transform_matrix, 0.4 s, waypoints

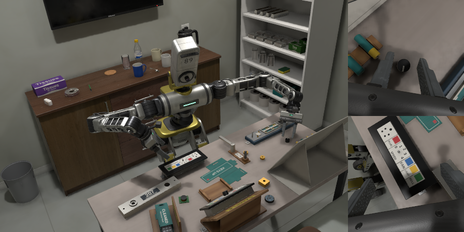R 372 -260 148, 12 58 -81, 98 -19 1, 106. L 452 406 42, 38 -45 -81, -76 -64 0, 39. Base. Camera 1563 -636 1084, -80 30 -52, 39 91 -9
right matrix: 0.149 0.982 0.118 0.372 0.793 -0.190 0.579 -0.260 0.591 0.007 -0.807 0.148; gripper: 0.106
left matrix: 0.520 -0.765 0.380 0.452 -0.619 -0.644 -0.449 0.406 0.588 -0.001 -0.809 0.042; gripper: 0.039
base: 0.000 0.000 0.000

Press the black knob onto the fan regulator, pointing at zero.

right matrix: 0.148 0.982 0.117 0.372 0.794 -0.189 0.578 -0.260 0.590 0.007 -0.807 0.147
left matrix: 0.521 -0.765 0.379 0.453 -0.619 -0.644 -0.449 0.406 0.588 -0.001 -0.809 0.020
